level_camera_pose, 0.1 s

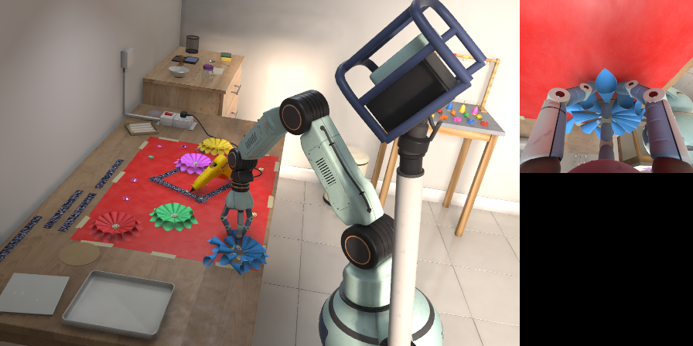R 44 950 1418, 4 98 -20, 94 -10 -33, 33, tips 0 -23 148, 19 12 146, -24 14 147. Base. Camera 1722, 6 45 89, 99 -13 0
R511738605504598480594490467033t500500500i500500500m500500500 B500500500

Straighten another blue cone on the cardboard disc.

R511738605504598480594490467031t500501499i500499500
